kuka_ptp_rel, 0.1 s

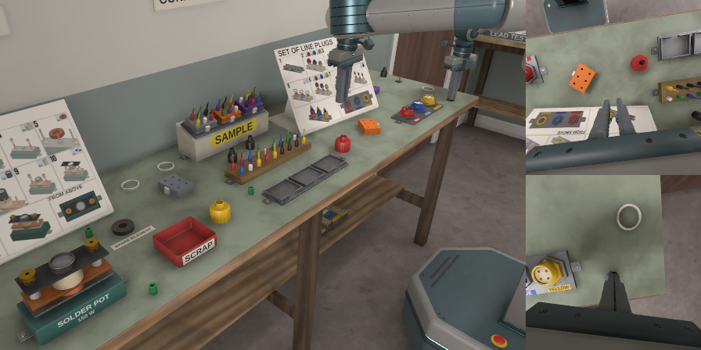R joints 79 62 -115 122 -114 65 84, 440 -342 19, -1 0 -100, -30 -95 0, 1. L joints 84 44 -98 105 82 -79 62, 590 236 127, 0 0 -100, 0 100 0, 16. Torso joints 777. Base. Camera -172 1404 651, 60 -62 -52, -72 -70 0

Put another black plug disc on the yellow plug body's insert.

R: PTP_REL {A1 0.57, A2 0.39, A3 0.21, A4 0.61, A5 0.49, A6 0.57, A7 -0.11}
R: GRIP(0.1)
